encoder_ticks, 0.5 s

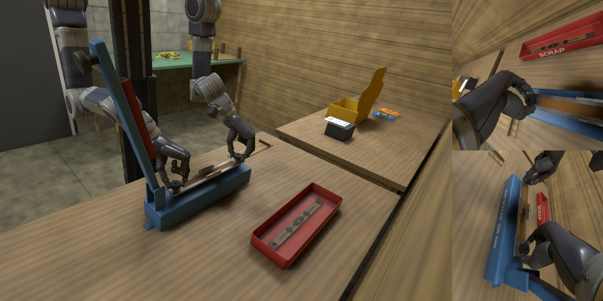R joints -4 15 -8 88 31 -74 -75, 489 -39 904, 31 -5 -95, 16 99 0, 11, tips 15 29 124, 15 64 125, 7 45 63, -10 43 56, -22 42 50. L joints 22 2 -41 103 -33 -91 66, 426 204 904, 0 0 -100, -63 -78 0, 19, tips 14 -26 124, 24 -60 127, 6 -59 126, -10 -43 56, -22 -42 51. Torso joints 694. Base. Camera 999 -230 1325, -72 48 -50, 50 86 10
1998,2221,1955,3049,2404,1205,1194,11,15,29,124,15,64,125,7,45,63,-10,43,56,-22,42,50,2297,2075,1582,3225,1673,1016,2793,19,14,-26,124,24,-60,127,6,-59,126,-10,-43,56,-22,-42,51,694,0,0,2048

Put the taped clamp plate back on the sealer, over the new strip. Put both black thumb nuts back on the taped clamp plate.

1729,2168,2091,3108,1991,1325,1794,0,18,49,117,18,45,118,7,45,63,-10,43,56,-22,42,50,2378,1965,1712,3305,1931,1274,2172,4,17,-49,117,21,-45,121,6,-50,121,-10,-43,56,-22,-42,51,694,0,0,2048
